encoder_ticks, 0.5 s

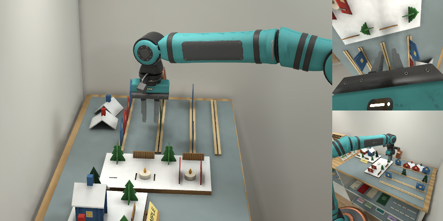R joints 34 7 92 0 81 71, 618 -375 136, 1 0 -100, 97 -26 0, 24. Base. Camera 916 1109 893, -21 -88 -44, -98 22 2
2435,2130,3093,2053,2965,2856,24,0,0,2048

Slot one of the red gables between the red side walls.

2504,2246,2933,2051,3007,2788,24,0,0,2048
